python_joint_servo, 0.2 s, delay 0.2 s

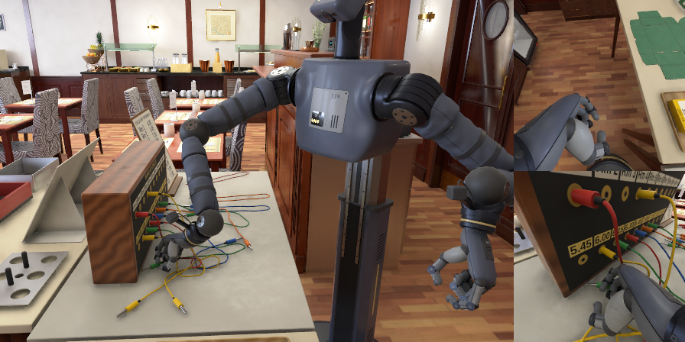R joints 65 22 -117 79 -143 89 12, 551 -230 20, 54 -8 -84, -15 -99 -1, 11, tips 17 28 106, 18 65 107, 7 44 74, -10 40 66, -21 39 59. L joints -43 36 46 133 50 -82 81, 301 445 189, 26 -50 -82, -31 -85 42, 11, tips 18 -29 107, 18 -66 107, 6 -43 74, -10 -41 66, -21 -39 60. Torso joints 790. Camera 979 690 635, -62 -72 -31, -76 65 1
right.servo_j([1.142, 0.377, -2.044, 1.383, -2.500, 1.557, 0.212])
right.gripper.move(0.011)
right.move_thumb(0.017, 0.028, 0.106)
right.move_index(0.018, 0.065, 0.107)
right.move_middle(0.007, 0.044, 0.074)
right.move_ring(-0.010, 0.040, 0.066)
right.move_little(-0.021, 0.039, 0.059)
left.servo_j([-0.757, 0.632, 0.803, 2.316, 0.865, -1.436, 1.415])
left.gripper.move(0.011)
left.move_thumb(0.018, -0.029, 0.107)
left.move_index(0.018, -0.066, 0.107)
left.move_middle(0.006, -0.043, 0.074)
left.move_ring(-0.010, -0.041, 0.066)
left.move_little(-0.021, -0.039, 0.060)
torso.move(0.790)

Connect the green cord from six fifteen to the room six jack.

right.servo_j([1.151, 0.501, -2.093, 1.532, -2.567, 1.546, 0.256])
right.move_index(0.018, 0.065, 0.108)
right.move_ring(-0.010, 0.040, 0.065)
right.move_little(-0.021, 0.039, 0.060)
left.servo_j([-0.756, 0.632, 0.802, 2.318, 0.863, -1.437, 1.417])
left.move_index(0.018, -0.065, 0.107)
